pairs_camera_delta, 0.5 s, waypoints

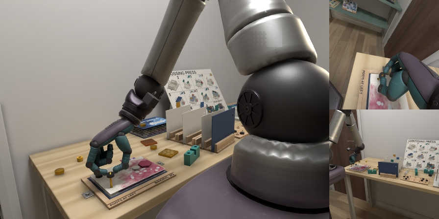R -129 156 495, 6 100 -1, -94 5 -35, 4, tips 17 33 106, 18 59 108, 6 44 68, -10 41 61, -21 40 55. Base. Camera 298, -3 -98 -21

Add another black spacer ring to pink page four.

position x=+1 y=+28 z=+6 grip=-2 thumb thumb_x=+0 thumb_y=+1 thumb_z=+0 index index_x=+1 index_y=-4 index_z=-2 middle middle_x=+0 middle_y=+1 middle_z=+0 ring ring_x=+0 ring_y=+0 ring_z=+0 little little_x=+0 little_y=-1 little_z=+0 | base forward=+0 left=+0 turn_left=+0.0
